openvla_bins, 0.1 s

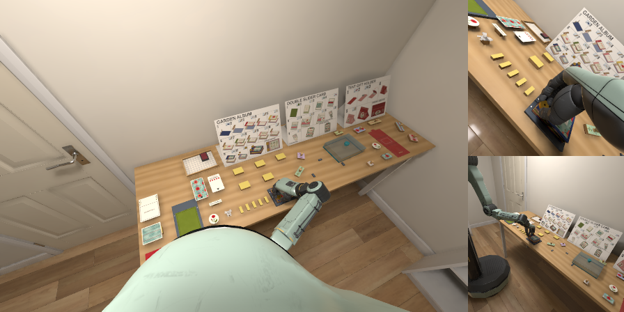R 241 216 937, -2 61 79, -61 -63 47, 13, tips 17 40 148, 31 71 150, 8 72 149, -13 49 73. Base. Head -10 52. Camera 928, 0 -62 -79

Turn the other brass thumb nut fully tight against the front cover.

128 129 129 128 143 148 0 128 128 128 128 128 128 128 128 128 128 128 128 128 128 128 128 128
